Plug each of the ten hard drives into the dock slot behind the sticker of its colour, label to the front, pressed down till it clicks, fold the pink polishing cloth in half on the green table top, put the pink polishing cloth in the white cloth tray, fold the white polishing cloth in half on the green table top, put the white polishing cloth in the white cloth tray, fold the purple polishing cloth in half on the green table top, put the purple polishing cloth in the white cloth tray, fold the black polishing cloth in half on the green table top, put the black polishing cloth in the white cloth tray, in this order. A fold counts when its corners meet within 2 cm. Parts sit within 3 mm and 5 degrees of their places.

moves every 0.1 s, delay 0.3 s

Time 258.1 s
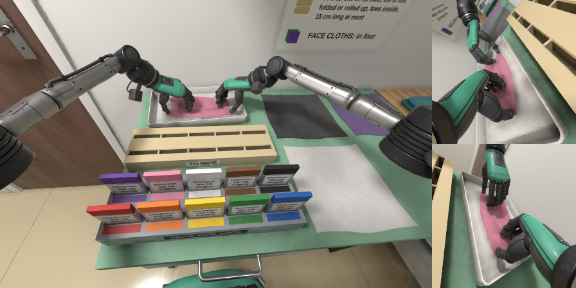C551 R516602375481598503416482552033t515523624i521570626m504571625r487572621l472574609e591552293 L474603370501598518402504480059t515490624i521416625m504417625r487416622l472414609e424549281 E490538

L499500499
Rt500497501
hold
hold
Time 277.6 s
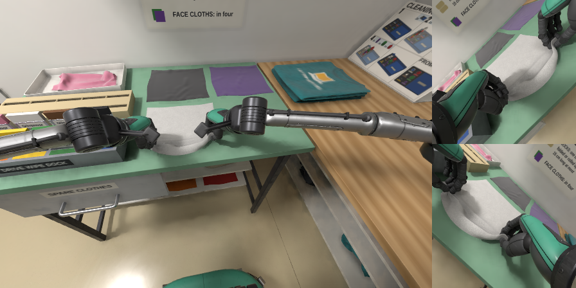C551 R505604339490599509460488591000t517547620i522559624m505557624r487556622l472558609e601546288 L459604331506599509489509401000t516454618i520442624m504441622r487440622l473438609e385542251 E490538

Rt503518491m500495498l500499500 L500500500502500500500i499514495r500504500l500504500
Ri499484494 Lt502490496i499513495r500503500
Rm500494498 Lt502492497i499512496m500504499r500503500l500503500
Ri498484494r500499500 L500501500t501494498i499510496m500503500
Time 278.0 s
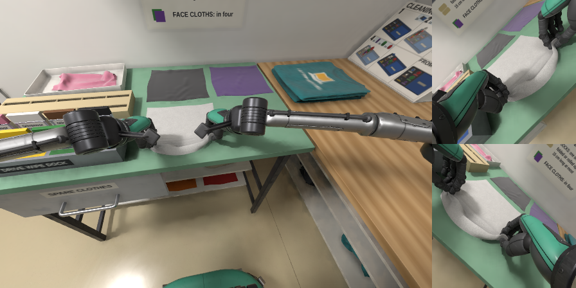C551 R505604339490599509460488591000t516547620i522559625m504556624r488554622l472556609e601546288 L459604331506599512489512401000t516452619i521445624m504445623r487446622l472444609e385542251 E490538

Rt503518491i499483494l500499500 Lt502487495i498514495m501505499r500502500l500502500
Rt503519491 Lt502484493i498515494m501506498l500502500
Lt503484492i499516493r500502500
Rt503520490i499483493m501494497r500499500l500499500 Lt504484492i500517493m500506498r500502500l500502500
Ri499482493m501493497
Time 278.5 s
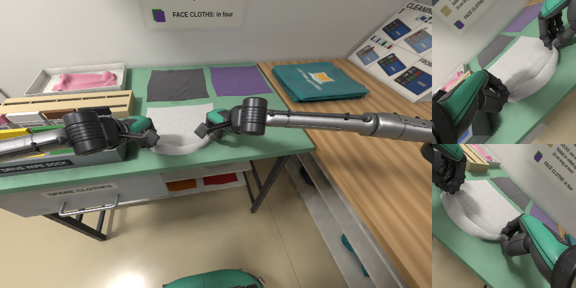C551 R505604339490599509460488591000t515547621i521559625m504556624r488553622l472555609e601546288 L459603331506599512489513401000t515451620i520446625m504447624r487449622l472447609e385542251 E490538

Lt504483492
Rm500493497 Lt504483491i499517492m500506497r500501500l500501500
Ll500501500
Lt505483491r500501500
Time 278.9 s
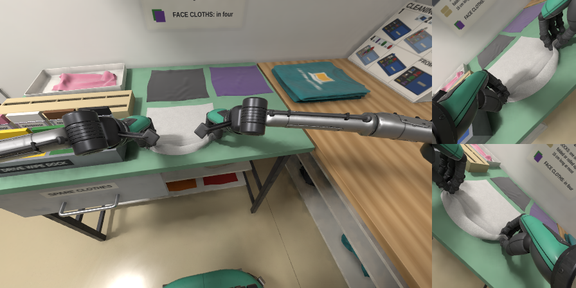C551 R505604339490599509460488591000t516547621i522559626m505556624r488552622l472554609e601546288 L459603331506599512489513401000t515451620i521447625m504448624r487451622l472449609e385542251 E490538

Lt506483491l500501500
hold
hold
hold
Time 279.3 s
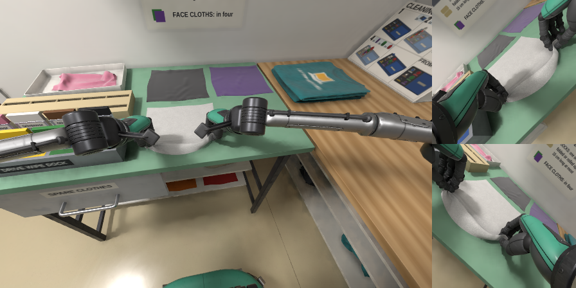C551 R505604339490599509460488591000t516547621i522559626m504556624r488552622l472554609e601546288 L459603331506599512489513401000t512451620i517445625m503449624r487452622l472450609e385542251 E490538

R500498500 L500500500
R501495500 L500498500499500500500
R501491500499500500500 L500493501
R501487500 L500488501499500500500
R501485500499500500500 L501485502499500500500
R502484500 L501484502499500500500
R502484500499500499500 L501484503499500500500
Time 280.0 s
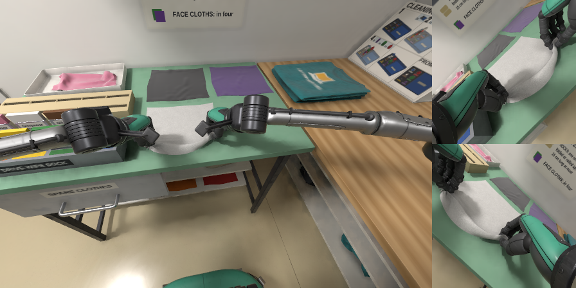C551 R505602339491599508460489591000t516547621i522559626m504556624r488552622l472554609e601545288 L459601331506599511489512401000t513451620i517445625m503449624r487452622l472450609e385541251 E490538

R501486500 L500486502499500500500r500498500l500499500
R501489500499500499500 L500489502499500500500r500497500l500497500
R501493500 L500493501499500500500l500497500
L501496501t504490495i503515495m501503499
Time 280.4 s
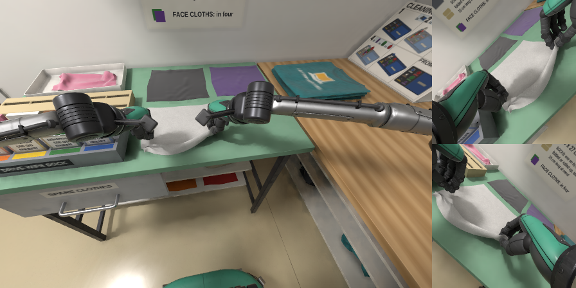C551 R506595339491599507460490591000t516547621i522559626m504556624r488552622l472554609e602542288 L459595332506599510489510401000t513451620i517445625m503449624r487452622l472450609e385539251 E490538

R500499500 Lt503498499i504510497m501501500
Lt502507502i503505499m500499501
Lt501509502i500502500m500498501
L500500499t500508502i500501500
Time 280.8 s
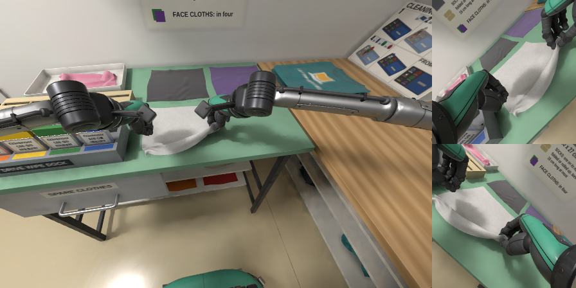C551 R506593339492599506460491591000t516547621i522559626m504556624r488552622l472554609e602542288 L460593332506599509489509401000t514451620i520446626m504449624r487449622l472447609e385538252 E490538

L501501496t500510502i500495501m500494501r500494500l499494501
L502502493499500500500t500517502i500485502m500485501r500486501l498485501
L503506491497500500500t500521501i500479500m500482500r500476501l500478500e500498500
L504509490496500500500t500516501m500488500r500483499e501498502
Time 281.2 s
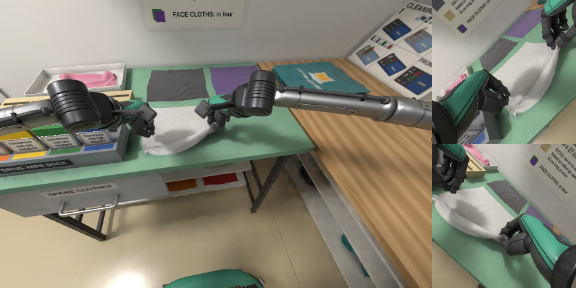C551 R506593340492599506460491591000t516547621i522559626m504556624r488552622l472554609e602542288 L460593332506599509489509401000t514461622i522446626m504446625r487448622l472446610e385538252 E490538

L503507493497500500500i500490499m500491500r500490499l501490499
L501505497r500497499l501496499
L500507500i499499499
L500514500t501499500
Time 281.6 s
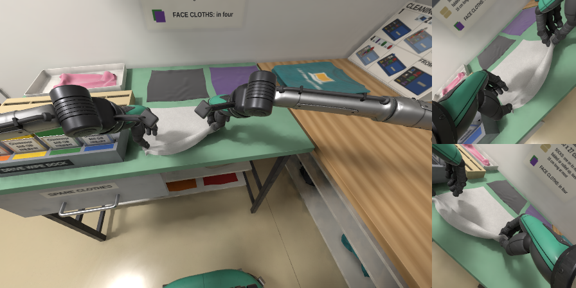C551 R506593339492599506460491591000t516547621i522559626m504556624r488552622l472554609e602542288 L461595329506600505489505401038t514481624i522427626m504429626r487426622l472425610e385538252 E490538

L500517500
L500516500
L501511500
L500506500
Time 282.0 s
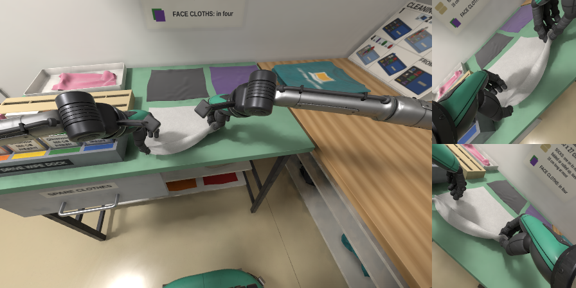C551 R506593339492599506460491591000t516547621i522559626m504556624r488552622l472554609e602542288 L461599328506600504489505401042t515482624i521425625m504425626r487425622l473422609e386540252 E490538

hold
Lt500498500i500502500m500502499r500502500l500502500
L500501500t500496500
Lt500492499i500504499m500503499r500503500l500503500
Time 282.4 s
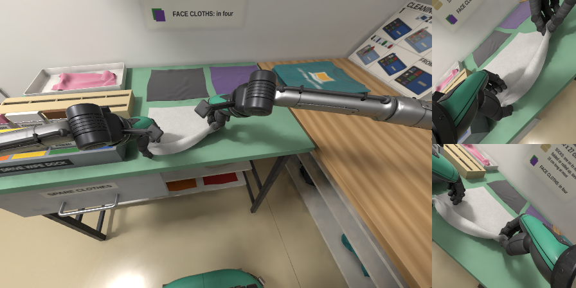C551 R506593339492599506460491591000t516547621i522559626m504556624r488552622l472554609e602542288 L461603328506600504489505401042t515481624i521425625m504425626r487425622l473422609e386541252 E490538

L500501501t501484497i500507499m500504499
L500501502t501483497i500508499m500505500r500503500l500503500
L500500502501500500500t501482495i500509498m500506499r500506500l500506500
Lt500491498i500506499m500505499r500507500l500507500
